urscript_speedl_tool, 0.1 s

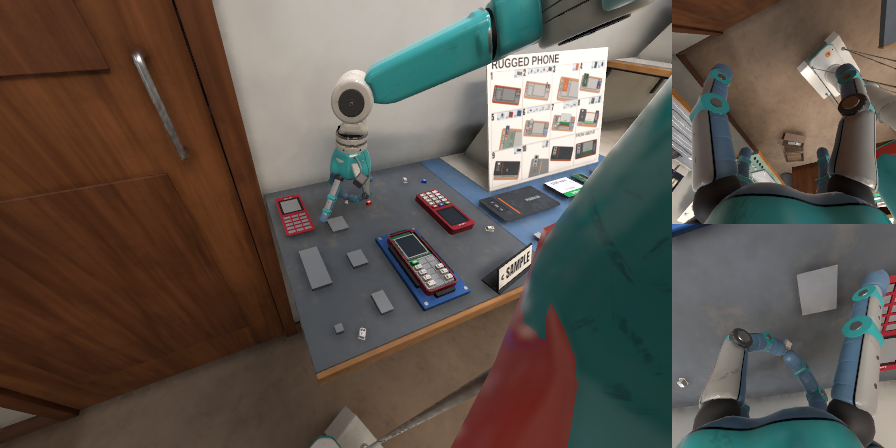R 29 335 438, 0 100 0, -80 0 59, 2, tips 0 -7 111, 91 0 113, 0 9 111, -92 0 112. L -407 -36 42, 0 100 0, 71 0 71, 126, tips 0 73 123, 73 0 123, 0 -73 123, -73 0 123. Base. Head -45 43. Camera 1162, 0 68 73, 100 0 0

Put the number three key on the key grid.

speedl(in_tool([0.025, -0.079, -0.044, -0.07, 0.04, -0.98]), a=5) # right
rq_move(253) # right
set_thumb([0.000, 0.000, 0.000]) # right
set_index([0.000, 0.000, 0.000]) # right
set_middle([0.000, 0.000, 0.000]) # right
set_ring([0.000, 0.000, 0.000]) # right
speedl(in_tool([0.000, 0.000, 0.000, 0.00, 0.00, 0.00]), a=5) # left
rq_move(0) # left
set_thumb([0.000, 0.000, 0.000]) # left
set_index([0.000, 0.000, 0.000]) # left
set_middle([0.000, 0.000, 0.000]) # left
set_ring([0.000, 0.000, 0.000]) # left
set_base([0.000, 0.000, 0.00])
set_head([0.00, 0.00])
